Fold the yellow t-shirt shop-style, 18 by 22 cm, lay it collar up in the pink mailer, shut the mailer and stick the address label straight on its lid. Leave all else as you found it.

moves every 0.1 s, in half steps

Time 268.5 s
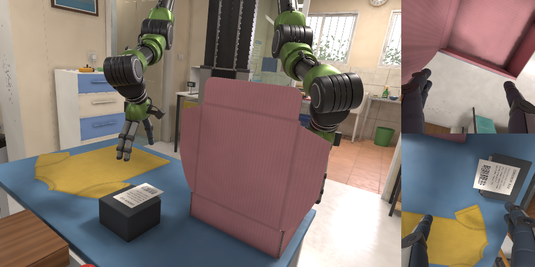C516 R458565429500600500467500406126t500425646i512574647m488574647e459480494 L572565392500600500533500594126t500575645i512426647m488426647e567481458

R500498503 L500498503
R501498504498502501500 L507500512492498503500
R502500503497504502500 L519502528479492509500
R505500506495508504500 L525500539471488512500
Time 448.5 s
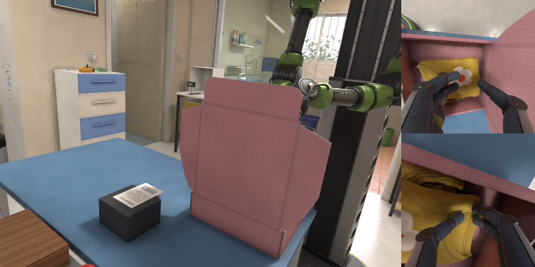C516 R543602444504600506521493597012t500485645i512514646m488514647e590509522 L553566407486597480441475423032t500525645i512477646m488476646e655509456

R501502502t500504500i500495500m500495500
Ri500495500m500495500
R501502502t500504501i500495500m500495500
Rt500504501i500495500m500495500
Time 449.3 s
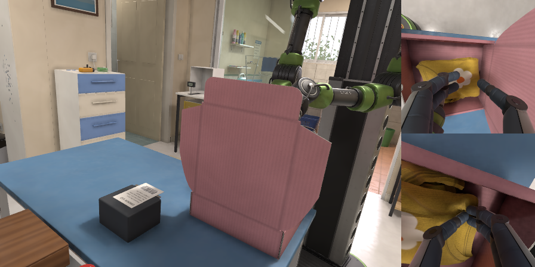C516 R543603444504600506521493597000t500493646i512505647m488504647e590509522 L553566407486597480441475423032t500525645i512477646m488476646e655509456

Rt500506499
Rt500514493i500488494m500487494
R502502503t500525484i500478488m500478488
Rt500531477i500473483m500472483
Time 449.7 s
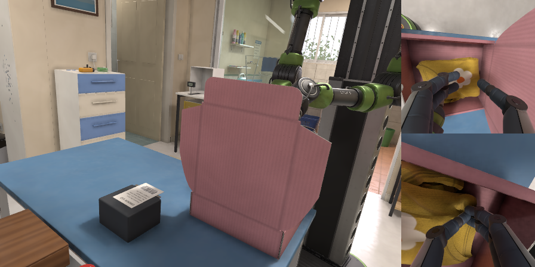C516 R543603444504600506521493597000t500497645i512502647m488501647e590509522 L553566407486597480441475423032t500525645i512477646m488476646e655509456

Rt500529479m500474484
R502500499t500526482
R500500497t500521486i500482489m500483489
Rt500517488i500486491
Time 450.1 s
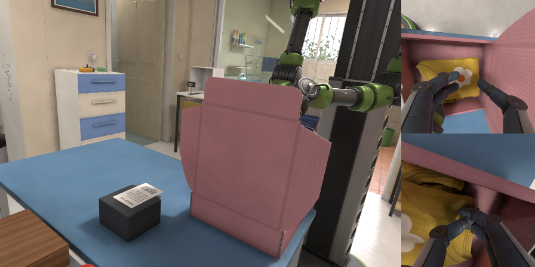C516 R543603444504600506521493597000t500507639i512492642m488491642e590509522 L553566407486597480441475423032t500525645i512477646m488476646e655509456

R502500499
R502500499i500485491
R500498497
R500498497
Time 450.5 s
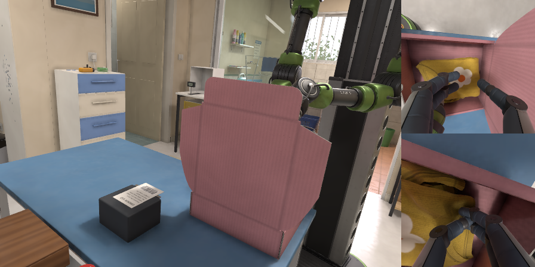C516 R543603444504600506521493597000t500507639i512492642m488491642e589509521 L553566407486597480441475423032t500525645i512477646m488476646e655509456

R500500497
R502502499
R503504500
R503504500
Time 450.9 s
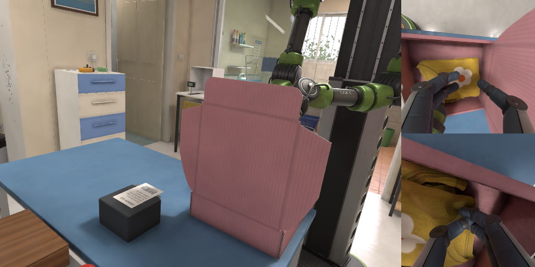C516 R543604443504600506521493597000t500507639i512492642m488491642e589509521 L553566407486597480441475423032t500525645i512477646m488476646e655509456

R501506502
hold
R501504502
hold
